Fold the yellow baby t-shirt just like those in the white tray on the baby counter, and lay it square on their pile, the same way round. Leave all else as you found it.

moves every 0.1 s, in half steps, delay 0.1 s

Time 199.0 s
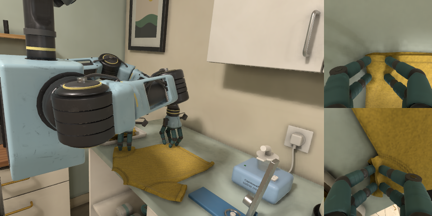C514 R469598455501600500507500400005t519489629i519511629m481510629r481490629e506521392 L518597475501600500562500421024t519520631i519480631m481480631r481519631e445517475

R500504498t500499501m500502502
Rt500498501i500502501m500503501
Ri500502501m500503501r500497501
Lm500500501r500503501
Rt500498501i500502501m500503501
Ri500502501r500497501 Li500501500m500501500r500501500
R500504496t500497501i500503501m500504501r500496501 Lt500495499i500508498m500507498r500492498
Rt500495502i500505502m500506502r500495502 L500504496t500491497i500514495m500514495r500486495
Rt500494502i500506502m500506502r500494502 Lt500489496i500516494m500516494r500483494
Rt500494502m500506502r500494502 Lt500493498i500510497m500510497r500489497
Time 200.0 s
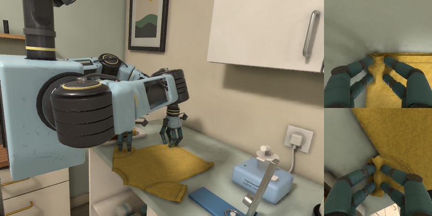C514 R469598455500600500507500400009t519488630i519513630m481512630r481488629e506521392 L518597475501600500562500421014t519516630i519486630m481486630r481514629e445517475

Rt500494501i500506501m500506501r500494501 L498502500t500498500i500502500m500502500r500497500
R498504498t500494501m500506501r500494501 L498502500t500501501i500498502m500500501r500500501
Rt500494501i500505501m500506501r500494501 Lt500501501i500497502m500499501r500501501
Ri500504501 L498504498t500501501m500498501r500502501
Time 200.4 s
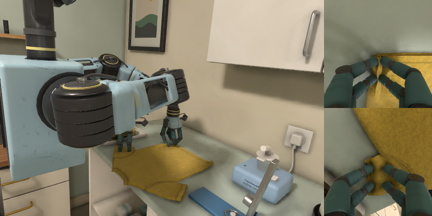C514 R469597455501600500507500400017t519483631i519517631m481517630r481483630e506521392 L518598475501600500562500421003t519511629i519492628m481491628r481508628e445517475

Lt500502501i500497501m500497501r500503501
R500504498t500499500i500501500m500502501r500498501 Li500497501
Rt500504499i500494498m500495499r500505499 Lt500502502r500503502
R500504496t500508497i500488496m500488496r500512496 L500504498i500497502m500497502r500503502
Rt500514495i500480492m500480492r500520492 Lt500503502r500504502
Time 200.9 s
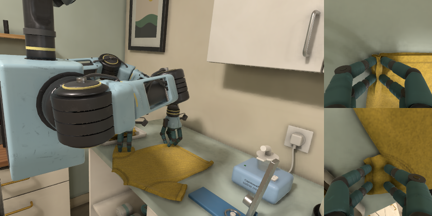C514 R469597455501600500507500400017t519483630i519516630m481517630r481483630e506521392 L518598475501600500562500421006t519512630i519489629m481489629r481510629e445517475

Rt500515494i500478490m500478490r500522490 L500506496t500504501i500496501m500496501r500505501
R500502496t500509497i500486494m500486494r500513494 L500506496t500504501i500496501m500496501r500506502
R500502496t500507498i500490496m500489496r500511496 L500506496t500502501i500498501m500498501r500503502
R500502494 L500504496r500503502
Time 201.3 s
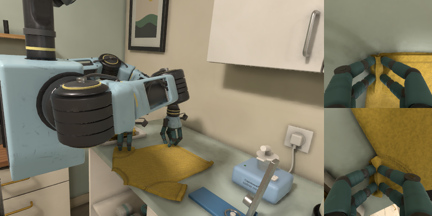C514 R469598455501600500507500400001t519490628i519507628m481508628r481492628e507521392 L518597475501600500562500421010t519513630i519487630m481486630r481512630e445517474

R500504494t500506498i500491496m500490496r500510496 Lt500499500i500503499m500502499r500499500
Rt500505499i500492497m500492497r500509497 Lt500496498i500508497m500508497r500494497
Rt500504499i500494498m500494498r500507498 Lt500497499i500507498m500506498r500495498
Rt500503499i500495498m500495498r500505498 Lt500499500i500503499m500503499r500498499
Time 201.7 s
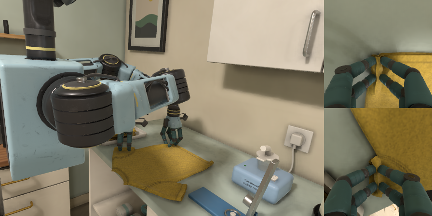C514 R469598454500600500508500400001t519490629i519507628m481508628r481491628e507521392 L519598474501600500562500421004t519511629i519491629m481490629r481509629e446517474

Rt500502500i500497499m500497499r500504499 Lm500500501r500500501
R500504496t500501500i500499500m500499500r500502500 L500504498t500501501i500499501m500499501r500501501
Rt500502500i500498499m500498499 L500504496t500499500i500501500m500501500r500499500
Rt500506498i500492497m500492497r500509497 Lt500496499i500506498m500506498r500494498
R500504494t500507497i500489495m500489495r500511495 L500504496t500494498i500509496m500509496r500492497
Ri500490496 L500504496
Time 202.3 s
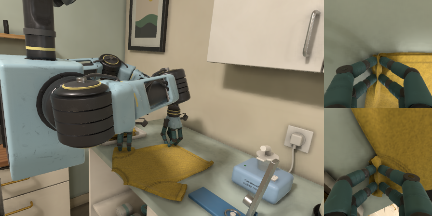C514 R469598454500600500508500400001t519490629i519507628m481508629r481492629e507521391 L519598474501600500562500421001t519509629i519492629m481491629r481508629e446518474

Rt500509497i500487494m500487494r500513494 Lt500494498i500510496m500510496r500491496
R500504494t500515493i500479488m500478488r500521488 L500504496t500490496i500517492m500517492r500484492
Ri500478487m500477487r500523487 Lt500489495i500518491m500518491r500483491
R500504494 L500504496
Rt500518491i500474484m500474484r500526484 Lt500486493i500521487m500522488r500479488
R500504494t500521488i500470479m500470479r500530479 L502504494t500479488i500531478m500531479r500469479
Rt500522487i500469478m500469478r500531478 Lt500478487i500532476m500532477r500468477
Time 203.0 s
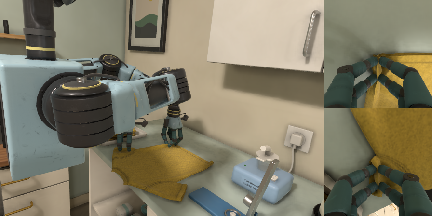C514 R469598453501600500507500400000t519491629i519507628m481508629r481492629e507521391 L519598474501600500562500421000t519509629i519492629m481492629r481508629e446518474

R500504494 Lm500533477
R502504494
hold
L500504496
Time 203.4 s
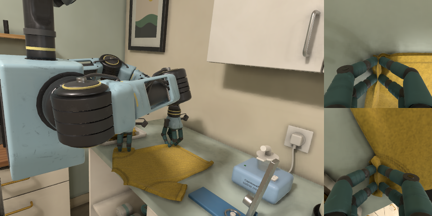C514 R469598453500600500507500400000t519491629i519507628m481508629r481492629e508521391 L519598474501600500562500421000t519508629i519493629m481492629r481507629e446518474

hold
R500504496
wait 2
R502498494498498500500 L500500496
R502492494498496500500 L500498496
R502486494500494500500 L500494496
R502480494500494500500 L500492496
